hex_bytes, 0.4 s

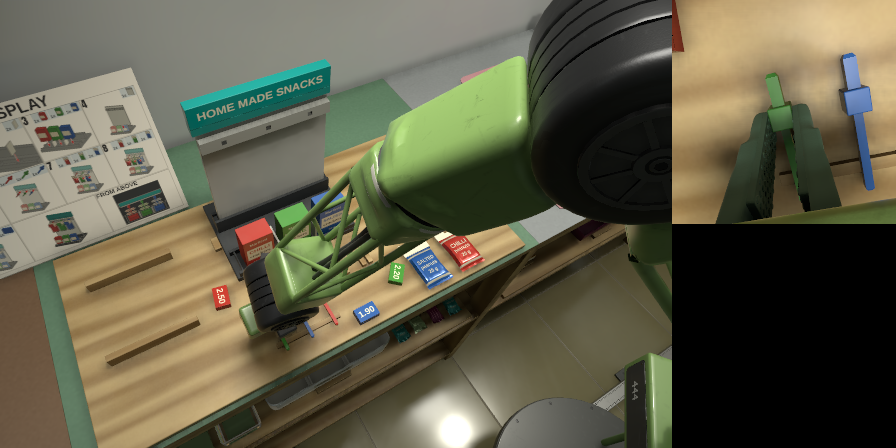R -80 789 327, -13 97 23, 87 0 49, 15. Base. Camera 806, 4 82 57, 100 -5 0

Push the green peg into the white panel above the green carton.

89C8256C7800800800FF6800800800
